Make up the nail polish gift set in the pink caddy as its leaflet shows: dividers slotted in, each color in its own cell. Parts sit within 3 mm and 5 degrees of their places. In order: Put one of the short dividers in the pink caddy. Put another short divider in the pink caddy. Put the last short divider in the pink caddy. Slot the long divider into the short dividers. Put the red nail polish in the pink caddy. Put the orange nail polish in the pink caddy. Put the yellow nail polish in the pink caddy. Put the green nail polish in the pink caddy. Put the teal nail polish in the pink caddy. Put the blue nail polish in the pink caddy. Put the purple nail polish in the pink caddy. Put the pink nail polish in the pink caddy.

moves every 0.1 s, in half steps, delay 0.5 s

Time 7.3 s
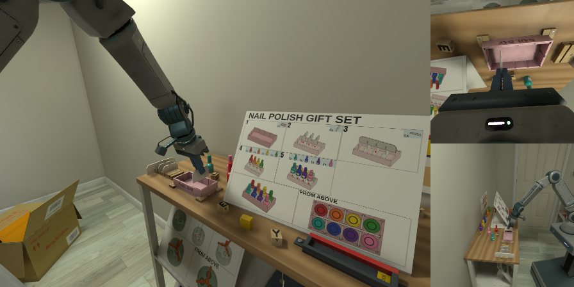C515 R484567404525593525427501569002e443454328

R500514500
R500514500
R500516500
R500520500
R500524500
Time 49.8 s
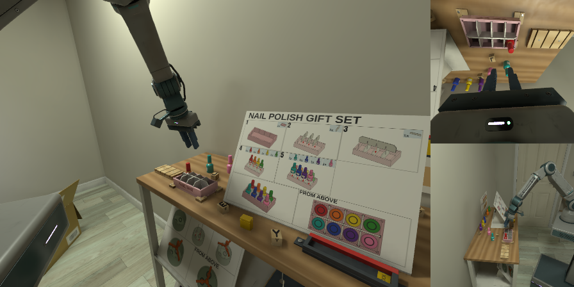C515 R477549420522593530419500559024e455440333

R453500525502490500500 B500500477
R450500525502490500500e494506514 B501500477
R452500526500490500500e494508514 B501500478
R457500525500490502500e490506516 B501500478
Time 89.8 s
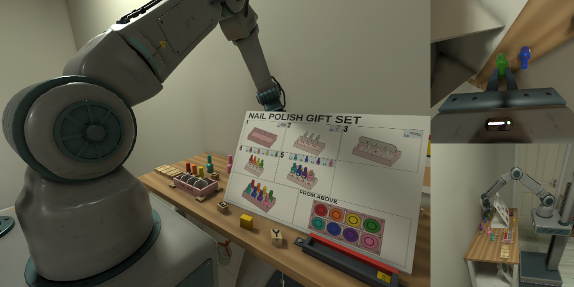C515 R561559411530592474500527596015e503450370

R433430523510474506500
R427446505510474506500
R419468484512474503500
R409490469512474500500
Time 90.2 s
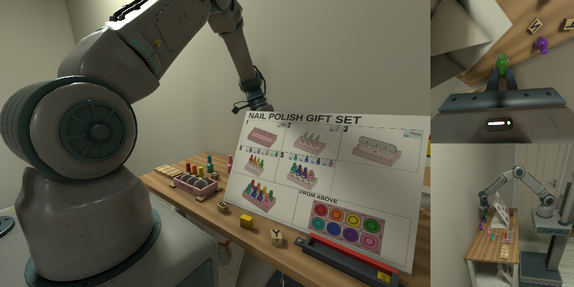C515 R547548426528594480480526594015e497446371

R407512456511474502500
R411528449511474504500
R422542444511472504500
R426550441509470505500
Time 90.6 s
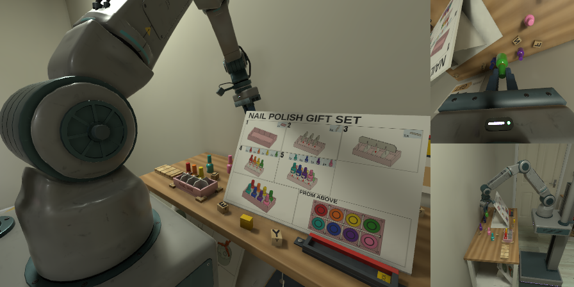C515 R533533431527596492461518590015e490436363

R428556441506472506500
R434558442503472507500
R442556449500474507500e500498496
R454548461500476507500e507504504
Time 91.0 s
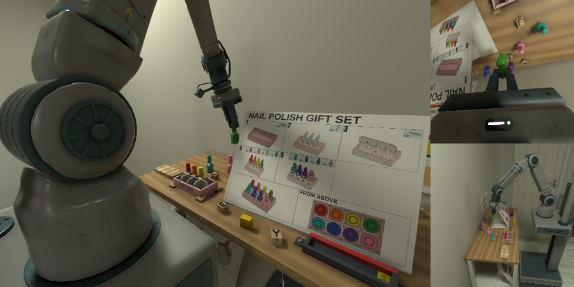C515 R513535423526596506444510582015e480425351

R470540475500480504500e510506511
R485530486500484504500e511508513
R494516494e507506509
Re503502502
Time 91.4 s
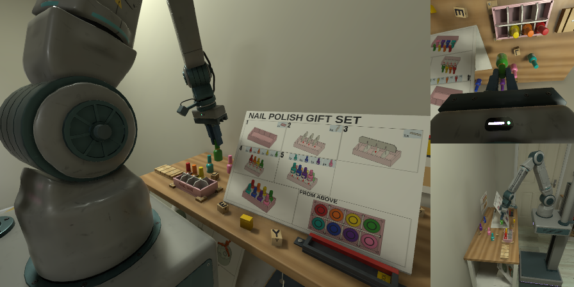C515 R498547410520597516427504568015e476422346

hold
hold
R500500500
hold
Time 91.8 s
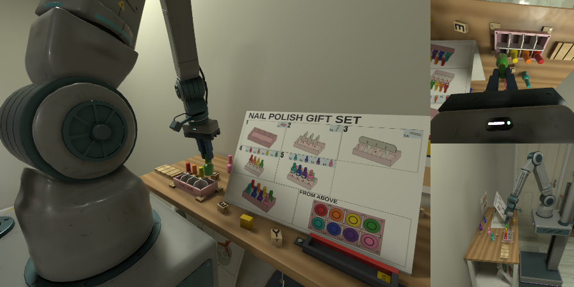C515 R491555404513597519417501556015e477423348

hold
R501504498
R501510498
R500514500
R500516500
R500518500
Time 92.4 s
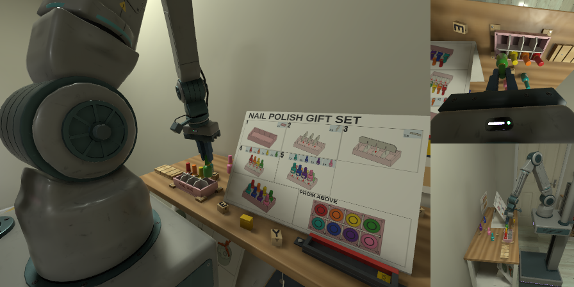C515 R491556404513597519417500556015e478423348

R498522499
R498526499
R500530500
R501530498
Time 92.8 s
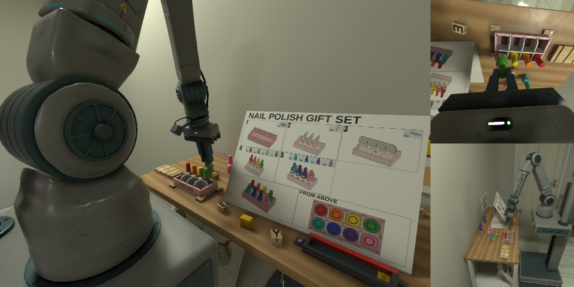C515 R491558404513597519417500556015e478424350

R501528498
R500520500499500497500
R500512500
R500504500
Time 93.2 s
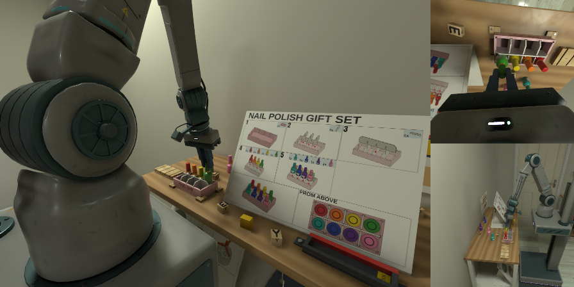C515 R490563404513597519417500556015e476426355

hold
hold
hold
R500502500500500500510
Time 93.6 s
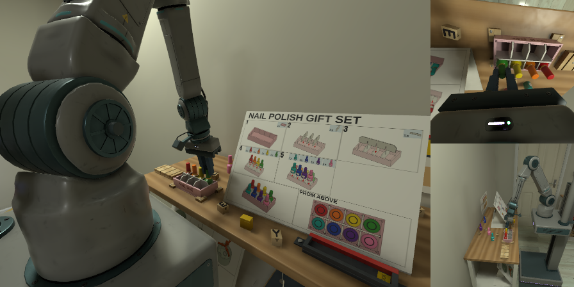C515 R491569404513597518417501556015e473430362

R500502500500500500509
hold
hold
hold
